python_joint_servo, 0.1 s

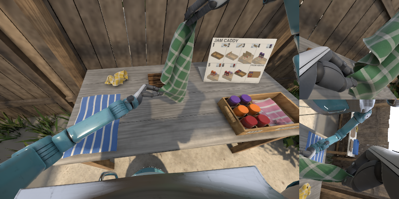R joints 91 40 -44 81 120 -91 -94, 511 -162 1279, 50 48 -72, -66 75 4, 0, tips 14 43 123, 22 48 125, 4 46 125. L joints 39 23 -64 95 13 -9 113, 482 -90 981, -3 -99 -14, -100 3 1, 0, tips 14 -41 125, 21 -52 126, 4 -48 124. Torso joints 346. Base. Camera 129 -6 1393, 60 -5 -80, -8 -100 0
right.servo_j([1.584, 0.704, -0.760, 1.407, 2.102, -1.592, -1.647])
right.gripper.move(0.000)
right.move_thumb(0.014, 0.043, 0.123)
right.move_index(0.022, 0.048, 0.125)
right.move_middle(0.004, 0.046, 0.125)
left.servo_j([0.680, 0.407, -1.109, 1.656, 0.220, -0.149, 1.968])
left.gripper.move(0.000)
left.move_thumb(0.014, -0.041, 0.125)
left.move_index(0.021, -0.052, 0.126)
left.move_middle(0.004, -0.048, 0.124)
torso.move(0.346)
base.move(0.000, 0.000, 0.000)

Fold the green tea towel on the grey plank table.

right.servo_j([1.566, 0.766, -0.772, 1.533, 2.039, -1.491, -1.471])
right.gripper.move(0.001)
right.move_thumb(0.019, 0.074, 0.107)
right.move_index(0.018, 0.025, 0.112)
right.move_middle(0.005, 0.036, 0.118)
left.servo_j([0.651, 0.471, -1.069, 1.785, 0.201, -0.283, 1.955])
left.move_thumb(0.020, -0.075, 0.107)
left.move_index(0.019, -0.027, 0.114)
left.move_middle(0.005, -0.038, 0.119)
